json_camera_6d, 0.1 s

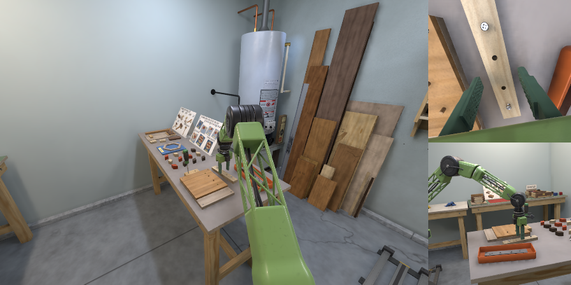R 68 198 1183, 1 93 38, 79 -24 57, 58. Base. Camera 670, 0 -92 -38
{"arm": {"position": [0.068, 0.198, 1.183], "rotation": [-0.619, -0.295, 0.728, 0.785, -0.240, 0.571], "gripper": 0.058}, "base": [0.000, 0.000, 0.000]}

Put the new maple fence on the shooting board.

{"arm": {"position": [0.069, 0.205, 1.186], "rotation": [-0.619, -0.296, 0.728, 0.785, -0.239, 0.571], "gripper": 0.058}, "base": [0.000, 0.000, 0.000]}
